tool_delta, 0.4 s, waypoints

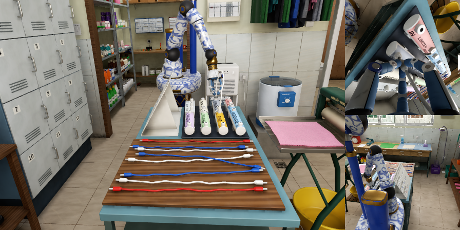R 260 438 1445, 8 92 -39, 17 -40 -90, 9, tips 0 -11 145, 11 6 146, -12 7 146. Base. Camera 1345, -1 37 93, 100 4 0

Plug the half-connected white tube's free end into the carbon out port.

R500497504500500500503t500517489i472487480m529487480 B500500500
